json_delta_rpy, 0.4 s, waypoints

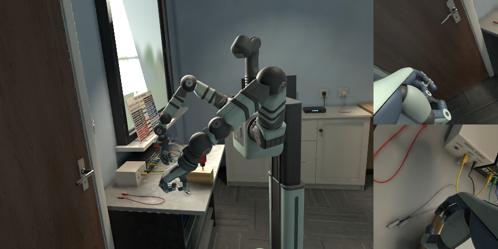R 449 -230 154, -51 43 -74, 44 -61 -66, 13, tips 14 21 91, 14 57 91, 5 36 62, -8 33 56. L 478 382 306, -3 -17 -99, -99 16 0, 13, tips 14 -21 91, 14 -58 92, 6 -37 62, -8 -34 56. Base. Camera 520 1197 739, -12 -96 -25, -99 15 -8

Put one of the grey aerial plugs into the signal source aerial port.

{"right": {"position": {"x": -12.4, "y": 22.8, "z": -19.5}, "rotation": {"roll": -9.8, "pitch": -9.7, "yaw": 29.7}, "thumb": {"thumb_x": 0.2, "thumb_y": 0.7, "thumb_z": 0.2}, "index": {"index_x": 0.2, "index_y": 0.6, "index_z": 0.1}, "middle": {"middle_x": -0.3, "middle_y": 0.2, "middle_z": -0.1}, "ring": {"ring_x": 0.0, "ring_y": -0.1, "ring_z": 0.0}}, "left": {"position": {"x": -0.1, "y": 0.1, "z": -0.1}, "thumb": {"thumb_x": 0.0, "thumb_y": 0.1, "thumb_z": 0.0}, "index": {"index_x": -0.1, "index_y": 0.1, "index_z": 0.0}, "middle": {"middle_x": 0.0, "middle_y": 0.6, "middle_z": -0.8}, "ring": {"ring_x": -0.8, "ring_y": 0.0, "ring_z": 0.6}}}
